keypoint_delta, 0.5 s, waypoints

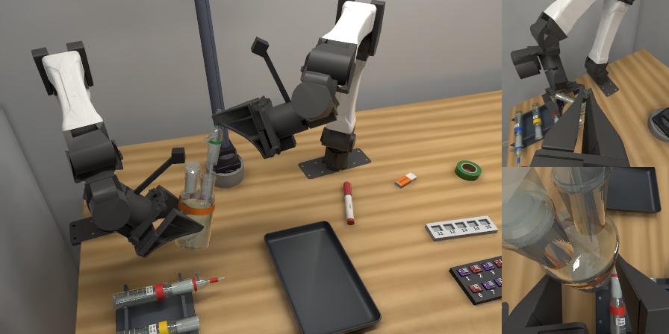R -112 609 543, 66 75 5, 40 -29 -87, 69. L -55 419 614, -91 40 2, 19 39 90, 7. Camera 751, 0 66 75, 100 0 0

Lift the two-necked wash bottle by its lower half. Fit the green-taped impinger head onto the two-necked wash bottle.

R500500499503498493497504511 L497513493499498494502503507
